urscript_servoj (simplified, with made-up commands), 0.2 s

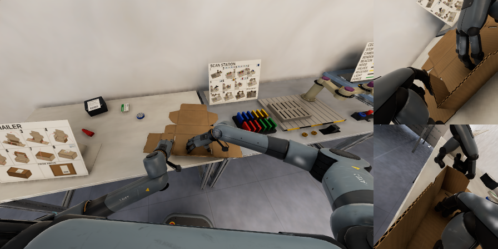R joints 46 48 -70 99 90 -44 -49, 484 -40 15, 2 5 -100, -6 100 5, 96, tips 17 -16 121, 29 106 123, 6 107 124, -18 107 121. L joints -1 42 -53 123 -22 -69 63, 439 129 55, 18 11 -98, -98 8 -17, 28, tips 17 -16 108, 27 -77 109, 6 -44 75, -13 -40 67. Torso joints 715. Base. Head 4 50. Camera 124 5 666, 65 4 -76, 6 -100 0
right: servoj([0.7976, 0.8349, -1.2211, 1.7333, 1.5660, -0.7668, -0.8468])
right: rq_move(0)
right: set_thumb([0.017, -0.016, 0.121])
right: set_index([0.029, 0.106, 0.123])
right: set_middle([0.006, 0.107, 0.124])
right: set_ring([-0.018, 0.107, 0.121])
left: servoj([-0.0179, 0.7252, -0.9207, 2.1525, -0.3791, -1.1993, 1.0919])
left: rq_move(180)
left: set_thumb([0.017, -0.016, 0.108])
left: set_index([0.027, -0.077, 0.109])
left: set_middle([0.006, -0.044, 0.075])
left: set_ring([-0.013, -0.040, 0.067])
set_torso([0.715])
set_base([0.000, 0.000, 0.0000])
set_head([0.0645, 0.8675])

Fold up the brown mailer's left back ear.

right: servoj([0.7929, 0.8135, -1.2332, 1.6940, 1.5773, -0.7787, -0.8734])
right: rq_move(13)
right: set_thumb([0.017, -0.001, 0.125])
right: set_index([0.029, 0.106, 0.124])
right: set_middle([0.006, 0.090, 0.126])
left: servoj([-0.0119, 0.7224, -0.9195, 2.1483, -0.3719, -1.2004, 1.0885])
set_torso([0.714])
set_base([0.000, 0.000, -0.0003])
